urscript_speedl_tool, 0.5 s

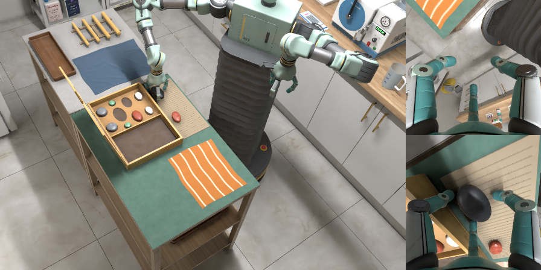R -106 1578 1414, 0 100 1, 95 0 -31, 81, tips 0 -48 147, 42 24 147, -42 24 147. L 415 1182 1114, 0 100 0, -43 0 90, 73, tips 0 45 146, 39 -22 146, -39 -22 146. Base. Camera 1604, 7 81 59, 100 -9 0

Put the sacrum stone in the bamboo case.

speedl(in_tool([0.000, 0.000, 0.000, 0.00, 0.00, 0.00]), a=5) # right
rq_move(138) # right
set_thumb([0.000, 0.018, 0.000]) # right
set_index([-0.016, -0.008, 0.000]) # right
set_middle([0.014, -0.009, 0.000]) # right
speedl(in_tool([0.000, 0.000, 0.000, 0.00, 0.00, 0.00]), a=5) # left
rq_move(123) # left
set_thumb([0.000, 0.000, 0.000]) # left
set_index([0.000, 0.000, 0.000]) # left
set_middle([0.000, 0.000, 0.000]) # left
set_base([0.000, 0.000, 0.000])
